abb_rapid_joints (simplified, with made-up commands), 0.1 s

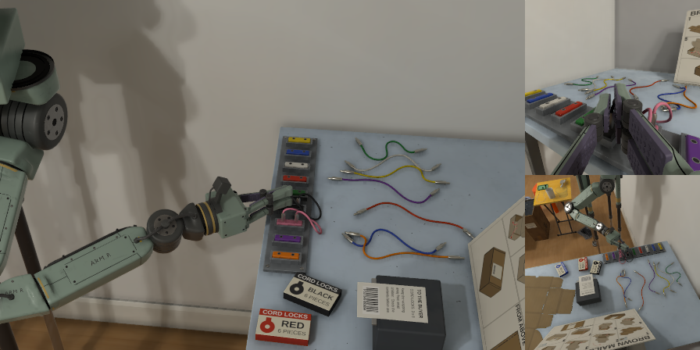R joints 114 62 -114 136 -9 -10 -117, 697 -82 57, 95 31 2, 31 -95 0, 4. Torso joints 601. Base. Camera 548 -1161 1015, 8 76 -64, 100 -10 0
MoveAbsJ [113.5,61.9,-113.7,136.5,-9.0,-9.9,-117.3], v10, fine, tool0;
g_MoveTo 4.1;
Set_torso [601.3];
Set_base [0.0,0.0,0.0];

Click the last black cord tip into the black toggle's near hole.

MoveAbsJ [112.6,62.3,-114.0,135.6,-8.7,-10.5,-117.2], v60, fine, tool0;
g_MoveTo 5.7;
Set_base [0.1,-0.2,0.0];
